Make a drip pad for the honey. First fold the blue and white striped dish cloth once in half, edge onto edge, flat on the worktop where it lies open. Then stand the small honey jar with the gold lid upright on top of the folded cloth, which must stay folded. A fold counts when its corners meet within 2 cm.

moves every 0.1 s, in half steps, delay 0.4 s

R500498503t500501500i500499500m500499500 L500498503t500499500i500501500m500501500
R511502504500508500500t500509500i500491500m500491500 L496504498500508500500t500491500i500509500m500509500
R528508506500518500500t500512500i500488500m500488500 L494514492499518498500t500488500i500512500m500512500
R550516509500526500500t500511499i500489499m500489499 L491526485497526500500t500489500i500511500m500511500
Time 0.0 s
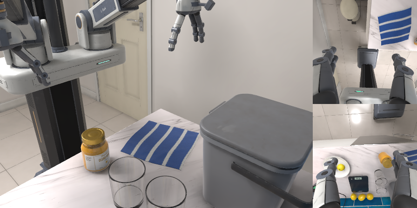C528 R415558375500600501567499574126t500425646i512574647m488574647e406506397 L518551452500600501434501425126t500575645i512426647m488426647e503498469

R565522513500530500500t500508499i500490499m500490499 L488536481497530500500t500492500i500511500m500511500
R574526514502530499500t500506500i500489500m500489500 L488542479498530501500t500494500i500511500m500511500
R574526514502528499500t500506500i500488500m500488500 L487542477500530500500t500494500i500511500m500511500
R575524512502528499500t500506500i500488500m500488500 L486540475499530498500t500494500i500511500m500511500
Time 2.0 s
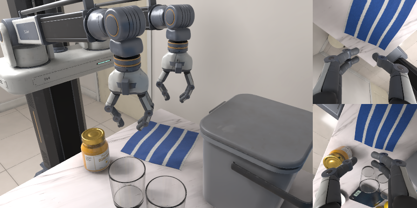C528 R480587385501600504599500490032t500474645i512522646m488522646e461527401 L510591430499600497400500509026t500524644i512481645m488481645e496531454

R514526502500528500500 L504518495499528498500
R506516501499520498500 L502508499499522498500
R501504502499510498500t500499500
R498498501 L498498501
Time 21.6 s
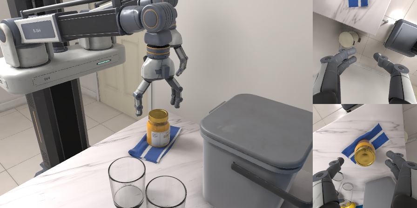C528 R496584407500600500588500547100t500441645i512558647m488557647e475528422 L508581466511599491410514541040t500529646i512472646m488473646e485526490

R482484516
R492494506
hold
hold
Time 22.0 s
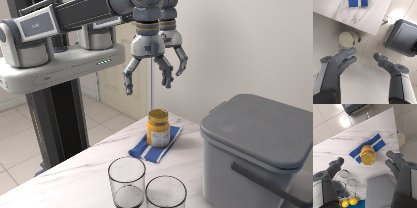C528 R488572414500600500588500547100t500441645i512558647m488557647e469517428 L508581466511599491410514541040t500529646i512472646m488473646e485526490

hold
hold
hold
hold
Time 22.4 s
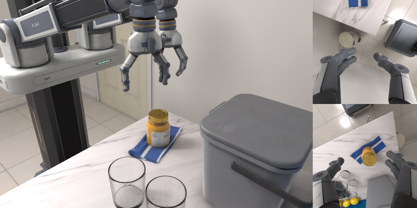C528 R487571415500600500588500547100t500441645i512558647m488557647e467516429 L508581466511599491410514541040t500529646i512472646m488473646e485526490

hold
hold
hold
hold
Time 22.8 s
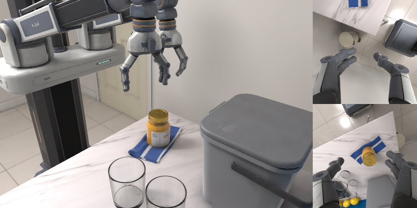C528 R487571415500600500588500547100t500441645i512558647m488557647e467516429 L508581466511599491410514541040t500529646i512472646m488473646e485526490

done
